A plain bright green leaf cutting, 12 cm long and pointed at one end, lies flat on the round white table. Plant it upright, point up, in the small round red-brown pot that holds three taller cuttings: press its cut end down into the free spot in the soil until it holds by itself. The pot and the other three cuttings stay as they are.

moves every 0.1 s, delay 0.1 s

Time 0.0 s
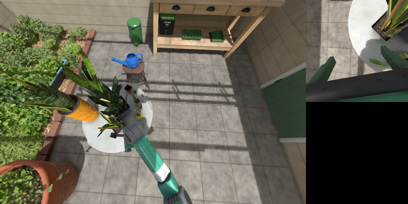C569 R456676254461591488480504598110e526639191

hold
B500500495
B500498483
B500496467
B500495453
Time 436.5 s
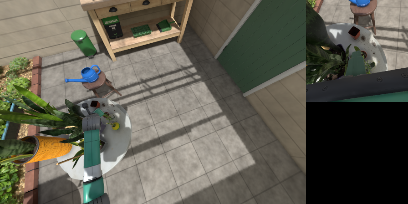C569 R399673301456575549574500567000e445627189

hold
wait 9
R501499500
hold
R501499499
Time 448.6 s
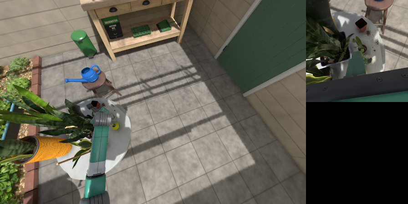C569 R405675298447578533553499585000e444627192

R497499501
R497500501
R497500501
hold
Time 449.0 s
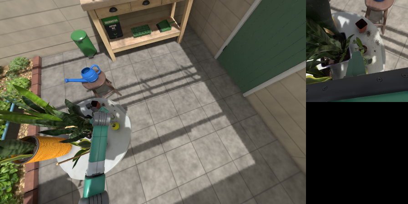C569 R404674298447578533553499585000e444626192

R498499501
R498500500
R497500501
hold
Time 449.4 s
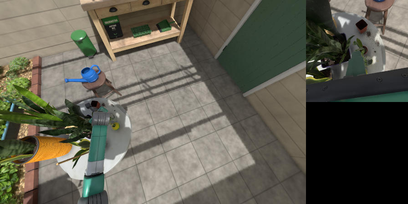C569 R403674298447578533553499585000e443626192

R499499501
R499499501
R498499501
R498500501
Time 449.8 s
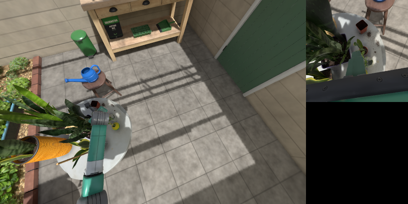C569 R403674299447578533553499585000e443625193

R498500500
R498500501
hold
R499500501
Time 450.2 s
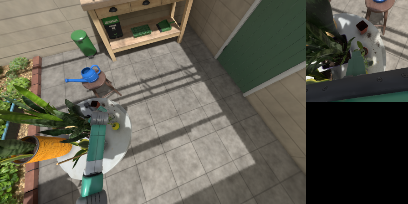C569 R402674299447578534553499585000e442625193

R498500500
R498500501
R498499501
R498499501
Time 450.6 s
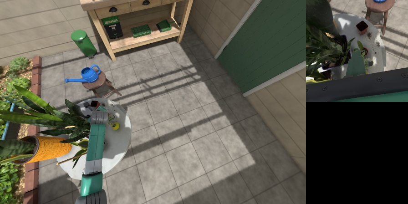C569 R401673299447578534553499585000e442625194

R498500500
R498500501
R498500501
R498500501
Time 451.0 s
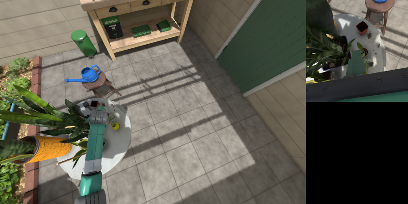C569 R400673300447578533553499585000e441624194

hold
R499500501
R498500501
R498500501
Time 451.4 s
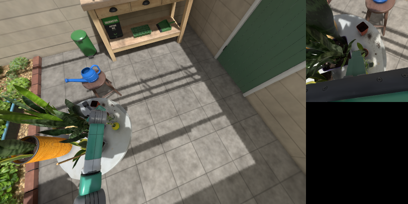C569 R400673300447578533553499585000e441624194

R498500501
hold
R498499501e502502501
hold
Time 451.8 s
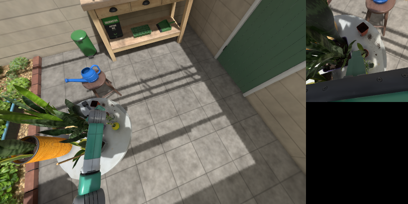C569 R399673300447578533553499585000e440623195

hold
hold
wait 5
R500500501
hold
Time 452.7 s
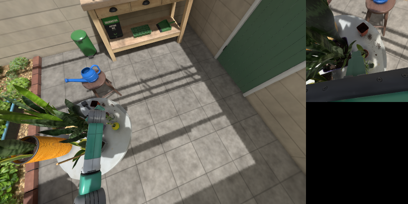C569 R399673301447578533553499585000e441624195

R501500502
hold
R501500501
R501500501
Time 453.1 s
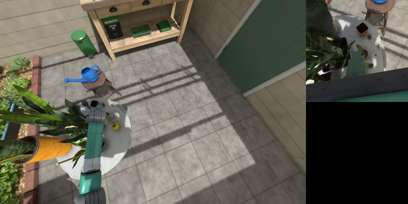C569 R399673301447578533553499585000e441624196

hold
R501500502
hold
R501501501
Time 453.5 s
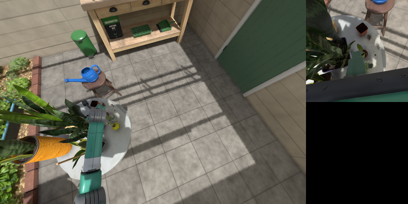C569 R399673302447578533553499585000e441624196

R501501501
hold
hold
hold
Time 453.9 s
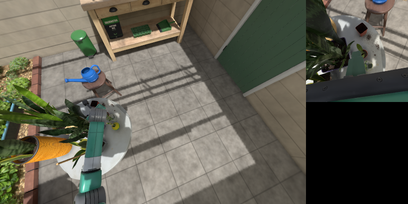C569 R400673302447578533553499585000e441624197

hold
hold
hold
hold
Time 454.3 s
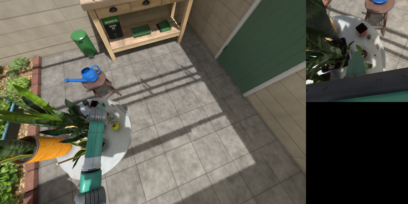C569 R400673302447578533553499585000e441624197

R501501501
hold
hold
R500500501
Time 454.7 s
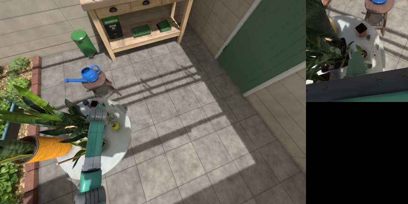C569 R400673303447578534553499585000e441623197

hold
hold
hold
hold
hold
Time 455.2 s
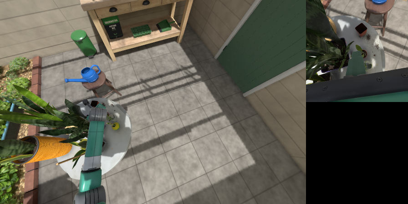C569 R400672303447578533553499585000e441623197

hold
hold
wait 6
R500500501
hold
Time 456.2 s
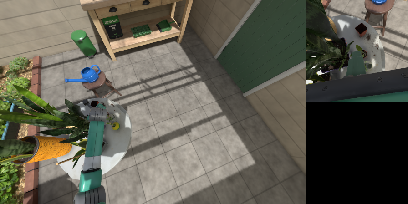C569 R400672303447578533553499585000e441623197

R500500500
hold
R501499499
R502498499
R502498498
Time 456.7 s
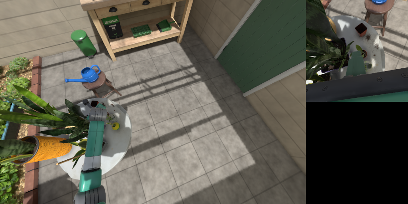C569 R400672303447578533553499585000e441623197

R502498498
R504499496
R505499495
R504500495
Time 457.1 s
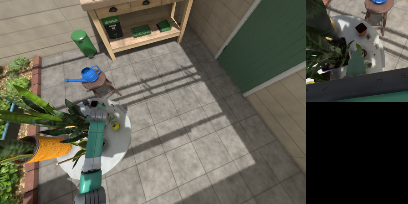C569 R401671302447578533553499585000e441624196

R502500497
hold
hold
hold
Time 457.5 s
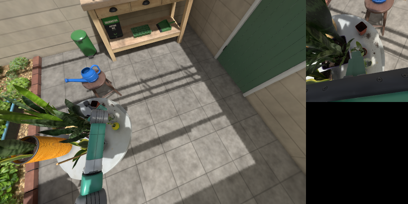C569 R402671300447578533553499585000e442624194

R501500497501503502510
R503501494502507504514
R505502491503510505500
R507502492505512506527
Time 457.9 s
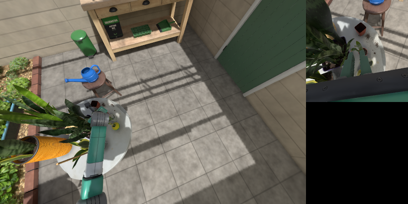C569 R403672299446575538558500581014e442625191

R508505496506513506500e508505475
R509508500506513505533e507504480
R509508504506512505500
R508507504506513505533
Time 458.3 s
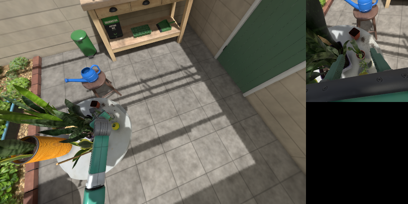C569 R407674298449567554572499569068e445627181

R509508504506513505500
R508508504506513505521
R506510504506513504500
R503511503507513504500
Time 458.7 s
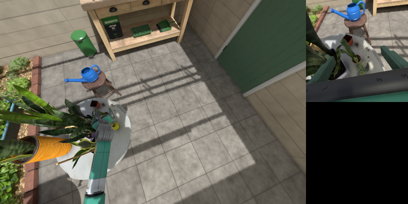C569 R410677299456558568584500555110e445626175

R500512502506510504500
R499512501505508503500
R497509501504506502500
R497506499503505501500
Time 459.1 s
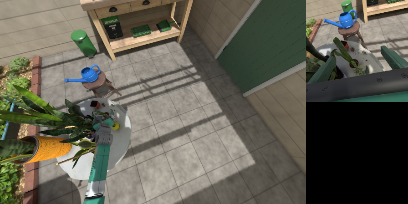C569 R411682300463551578590500543110e445626173

R498504501
R498501503
R499500503
R498499502
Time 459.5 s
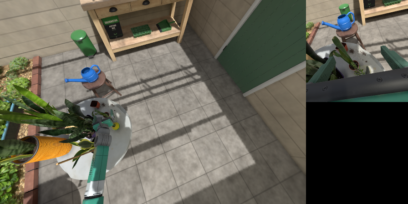C569 R410683301466548581592500539110e444625174

hold
R499499502
hold
hold
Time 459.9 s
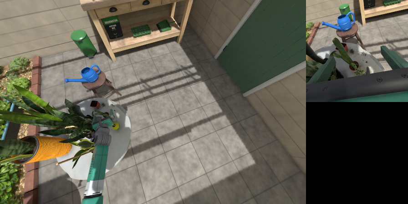C569 R409683302466549580592500539110e444625174

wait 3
R500500501
R500500502
R500499502
R500499502
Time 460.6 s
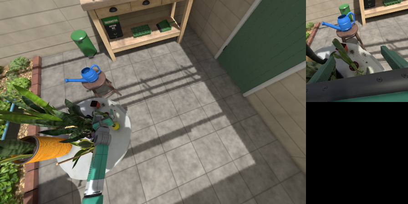C569 R409683302466549580592500539110e444625175

R500499502
R500500502
R500500502
R499499502
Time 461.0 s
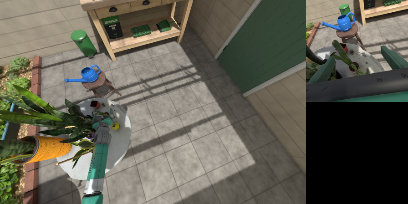C569 R409683303466549580592500539110e443625175

R499499502
R499499502
R499500502
R499500502
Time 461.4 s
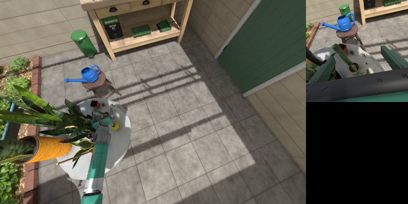C569 R409682304466549580592500539110e443625176

R499500502
hold
R499499502
R499499502
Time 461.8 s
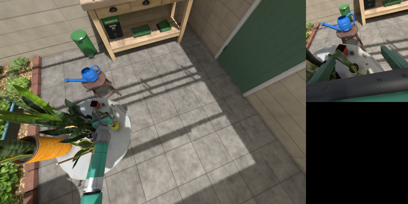C569 R408682305466548580592500539110e443625177

R499500502
R500500502
R500500502
R499499502
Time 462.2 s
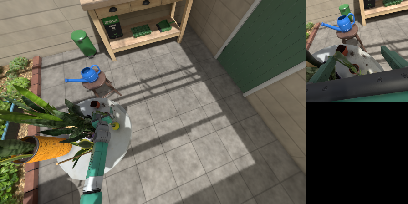C569 R408682306466549580592500539110e442624178

R499499502
hold
R500500501
R499500501
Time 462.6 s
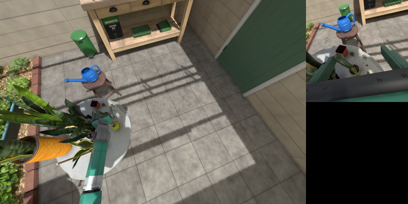C569 R408682306466549580592500539110e442624179

hold
hold
hold
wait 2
R503500497499499500500
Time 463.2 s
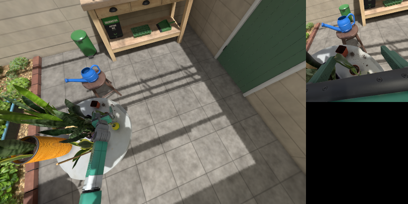C569 R407682306466549580592500539110e442624179

R504499493497497499500e504502494
R503498492494494497500
R500497493491492495500
R498496494490490494500
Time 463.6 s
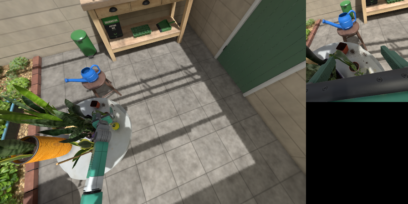C569 R409682304463553577590500544110e442624178

R498497495490489494500
R495498498491488495500
R492499501493488495500
R492500502495489496500
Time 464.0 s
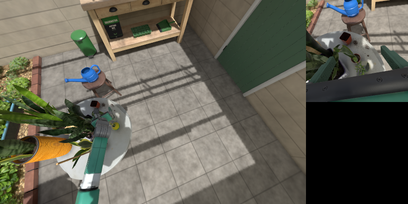C569 R407680302457566562582500557110e439622182

R493500501496490497500
R495500500497493498500
R496500500498495499500
hold
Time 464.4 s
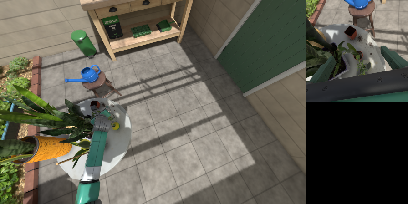C569 R404680303453571552573499568110e439623187

R499500501500499500500
hold
R500500500
hold
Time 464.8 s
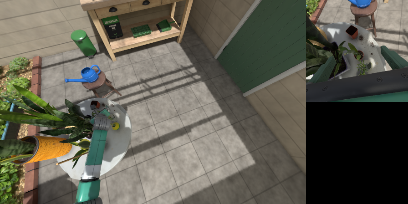C569 R404680303452572550572500570110e439623189

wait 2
R498502502
R496504503
R494505505
R493506507
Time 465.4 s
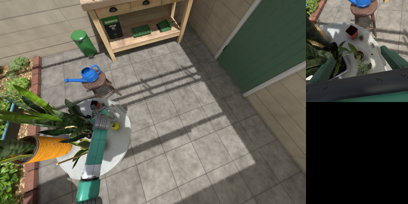C569 R403681303452572550572500570110e439622189

R492506508
R493506508
R495504507
R498502507
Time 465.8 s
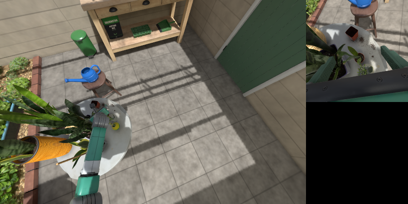C569 R400684307452572550572500570110e438621194

R499501506
R500501504e503502505
R500501502
R502500501
